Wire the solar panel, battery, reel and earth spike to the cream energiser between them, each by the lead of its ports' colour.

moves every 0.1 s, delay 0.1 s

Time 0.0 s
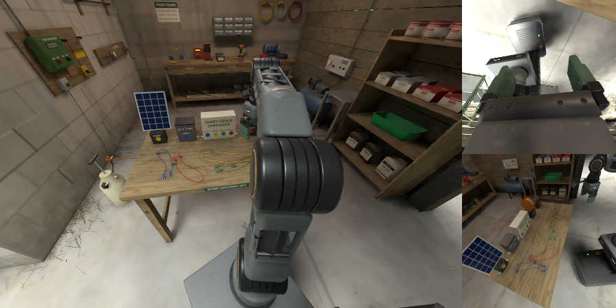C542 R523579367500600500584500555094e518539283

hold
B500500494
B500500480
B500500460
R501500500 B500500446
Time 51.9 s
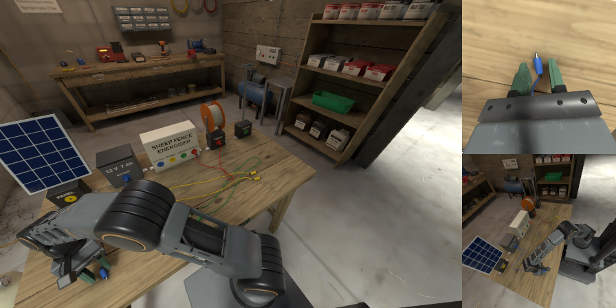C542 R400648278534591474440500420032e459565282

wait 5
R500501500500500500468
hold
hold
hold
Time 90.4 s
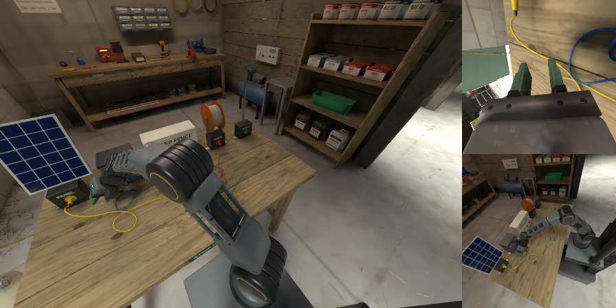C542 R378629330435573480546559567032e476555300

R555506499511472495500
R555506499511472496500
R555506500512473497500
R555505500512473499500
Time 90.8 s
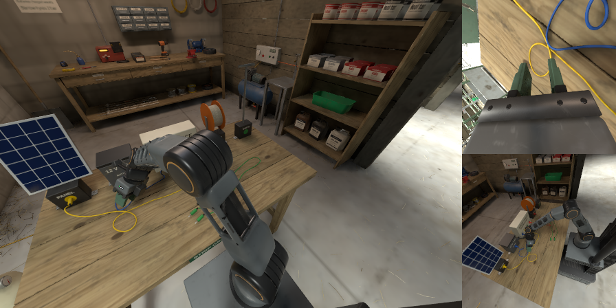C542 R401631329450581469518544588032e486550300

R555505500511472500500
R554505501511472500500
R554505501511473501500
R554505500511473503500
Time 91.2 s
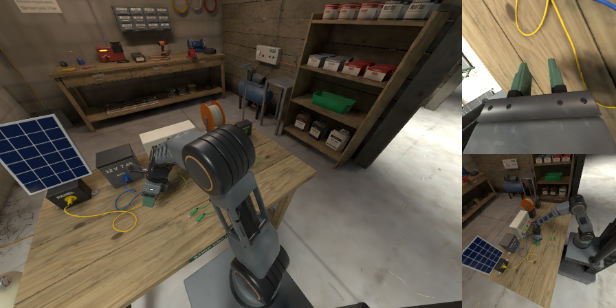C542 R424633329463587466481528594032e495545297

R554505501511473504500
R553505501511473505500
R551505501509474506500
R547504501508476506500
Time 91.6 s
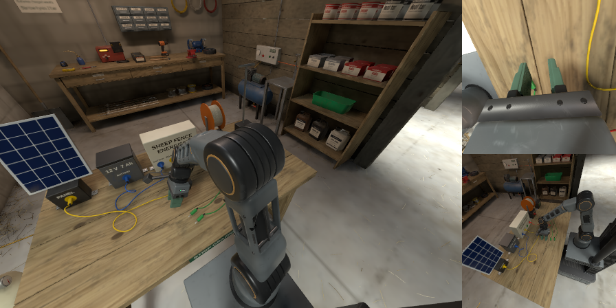C542 R447635330470590467445512583032e505542291

R535503501506482504500
R522502500504488502500
R510501500502494501500
hold
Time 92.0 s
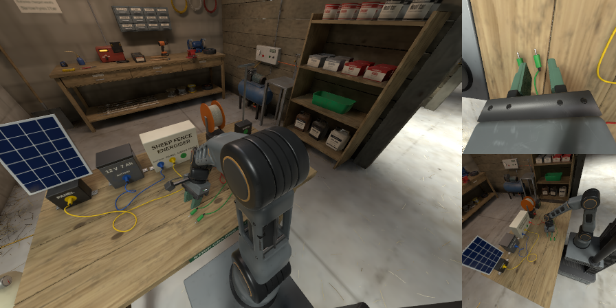C542 R462637330473591468425501566032e510540288

R501500500
hold
hold
R499505499
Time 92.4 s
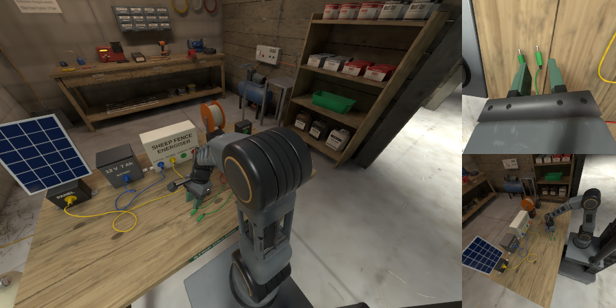C542 R463637330473591468423500564032e511540287

R499511498
R499518497
R499522496
R498521497
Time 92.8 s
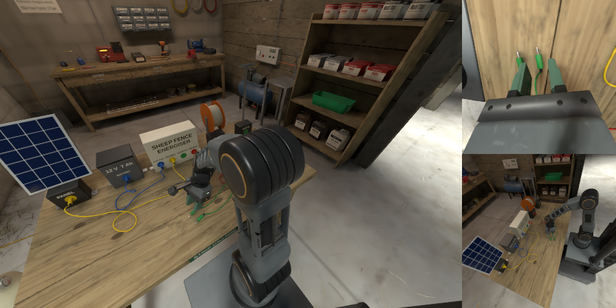C542 R462642329473591468423500564032e509541289

R499517499
R500512500500500500500
R500508500
hold
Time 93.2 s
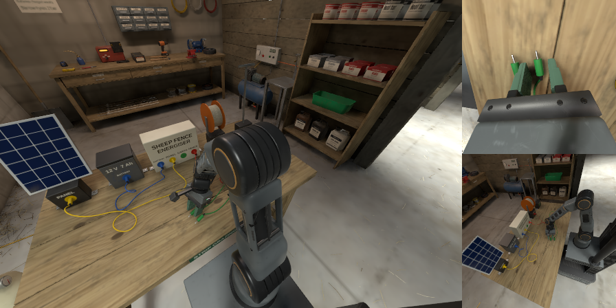C542 R462649328473591467423500564032e506542294

hold
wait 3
R500502500499500500490
R500501501499500500468
R500501501500500500500
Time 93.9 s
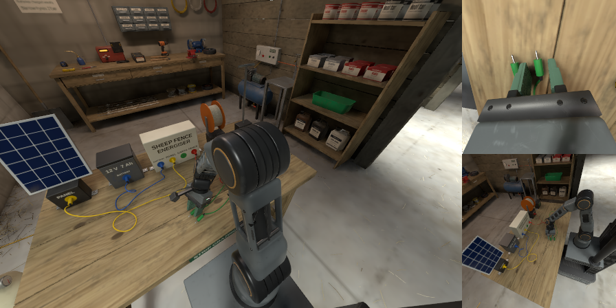C542 R462649328473590467423500564032e506542294

hold
hold
hold
hold
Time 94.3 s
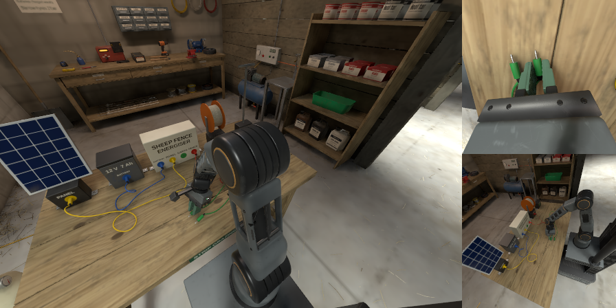C542 R462649328473591468423500564013e506542294

hold
hold
R501494499
R500486501500501500500
R494474509500509500500
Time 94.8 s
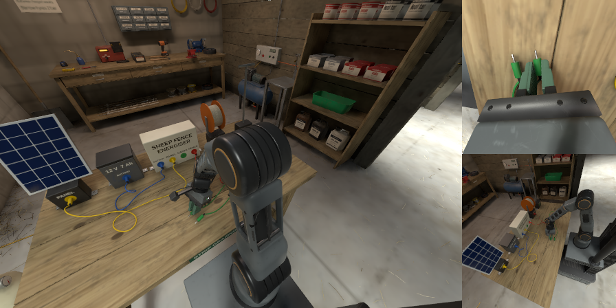C542 R462647328473591467423500564012e507542293

R488469517500517500500
R483475525500525500500
R481486530500530500500
R480493532499532500500
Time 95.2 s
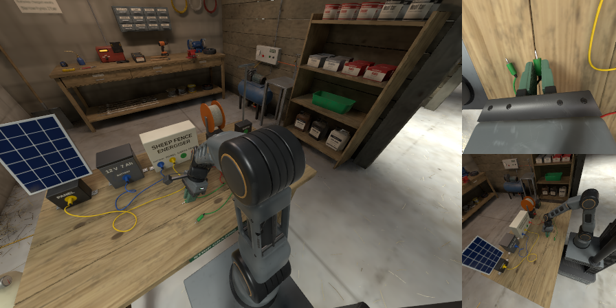C542 R457636337465591477445500583012e509541289

R480494532500532500500
R480494532501532500500
R480495532501532500500
R480495532500532500500
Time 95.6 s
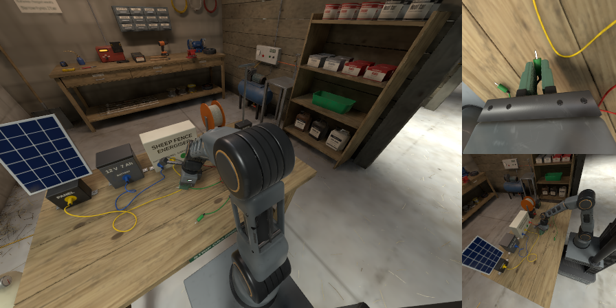C542 R448634350458591495488500599012e507541292

R481495532500532500500
R482494532500532500500
R482494532500532500500
R482494532500532500500
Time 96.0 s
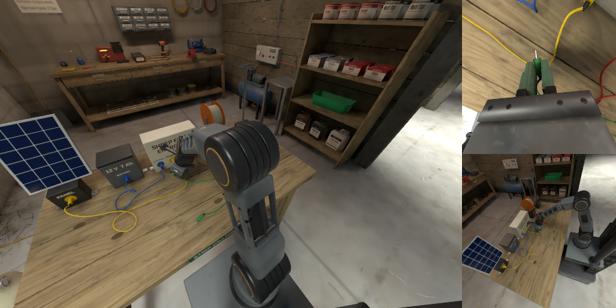C542 R440632364461591514534501594012e503543296

R482494532501532500500
R483495530501531500500
R485495527500529501500
R489496520500522501500
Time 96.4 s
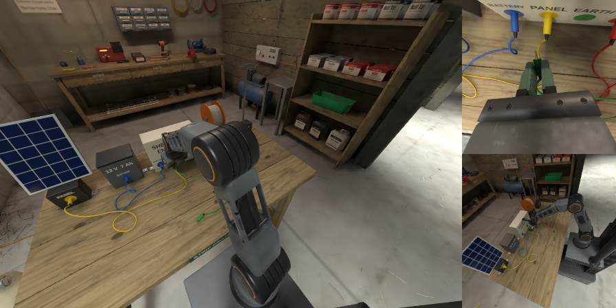C542 R433630377471591530572500570012e497547302

R493497513500514500500
R497499506500507500500
hold
hold
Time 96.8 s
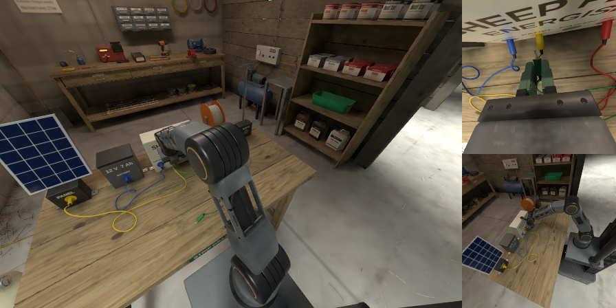C542 R430629382477591535583500555012e493549305

R500500500
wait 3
R504503504
R509507508
R515513513
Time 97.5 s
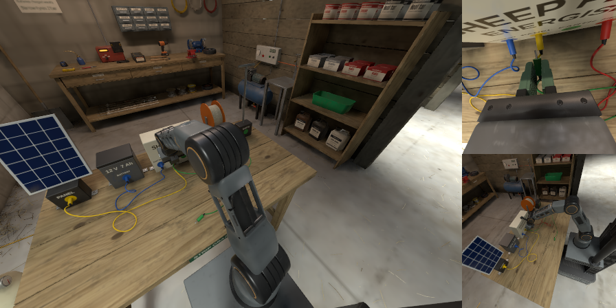C542 R431629382477591535583500555012e493549305

R519517517
R522519519501501500500
R520518518
R513512516
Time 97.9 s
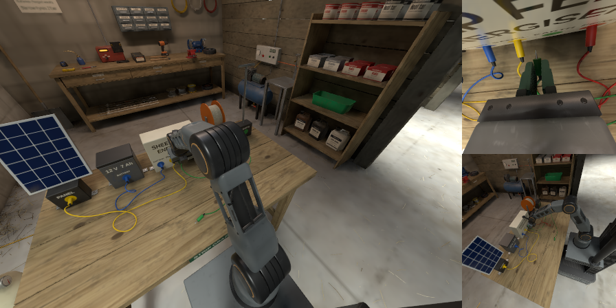C542 R438636389477591535583500555012e493551310

R505507514
R498502511
R495501509
R495500508
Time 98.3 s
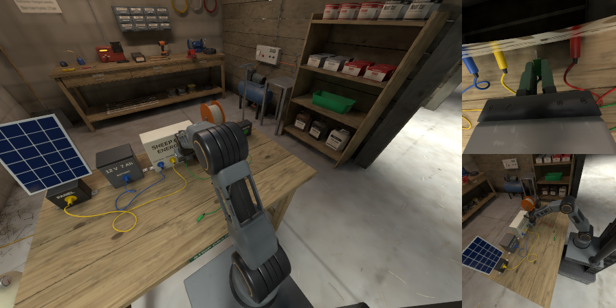C542 R442639395477591535584500555012e493553314

R496500507
R496500505
R496500505
hold
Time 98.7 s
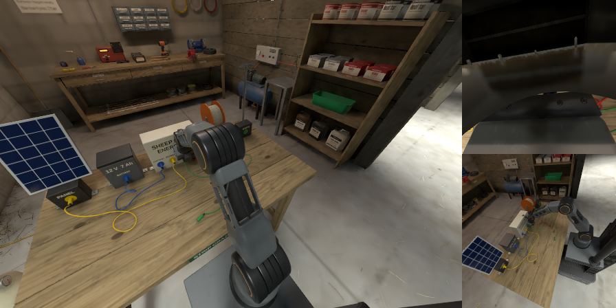C542 R440640398477591535584500555012e492555316

R498500503
hold
hold
R497499504
R496499506
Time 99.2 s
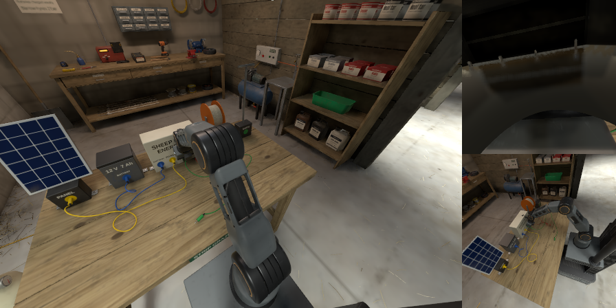C542 R439639398477591535584500555012e491556317

R495500507
R495500508
R495500507
R495499508
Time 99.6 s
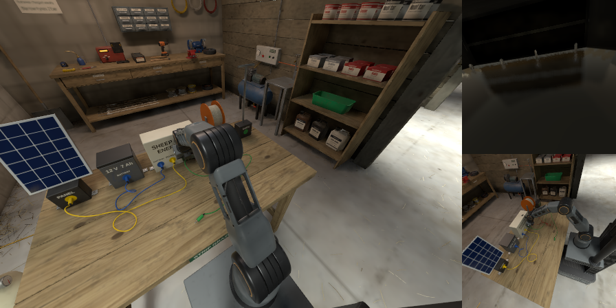C542 R439640399478591534584500555012e490557318

hold
hold
hold
R497500504
R500500501
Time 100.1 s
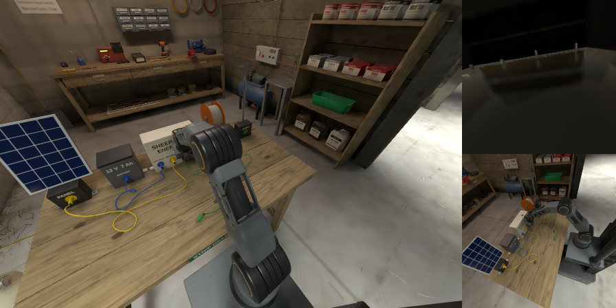C542 R439639399478592534584500555012e490557318

R500500499
R501500499
hold
hold
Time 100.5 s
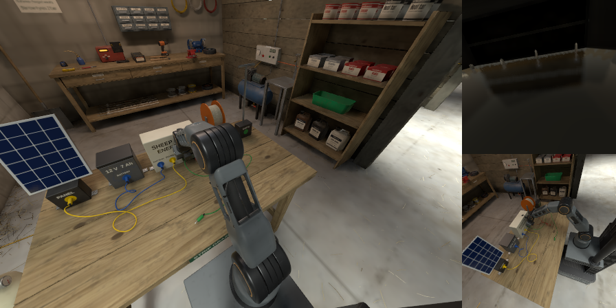C542 R439639399477591536584500555012e491556317

R500500500500500500512
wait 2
R500500500500500500520
R501495498
R503488496
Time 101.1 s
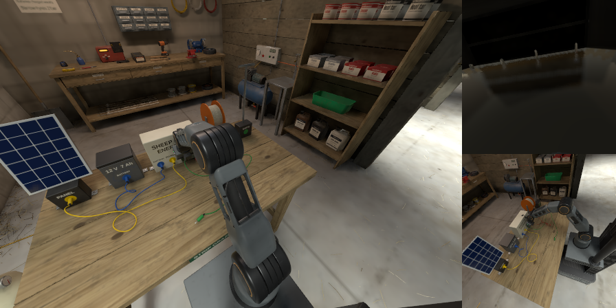C542 R439640399477591536584500555025e491556317

R506479491
R509473487
R512470482
R513471482
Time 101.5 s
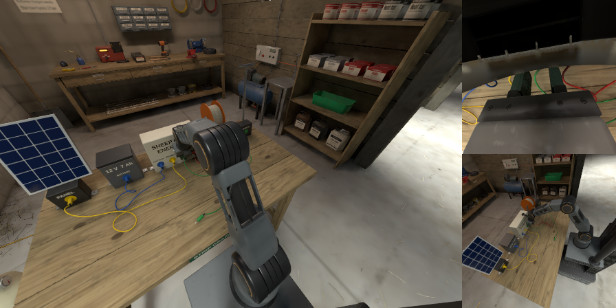C542 R441632395477590536584500555032e494552312

R510478486
R506486491
R503494495
R501498498
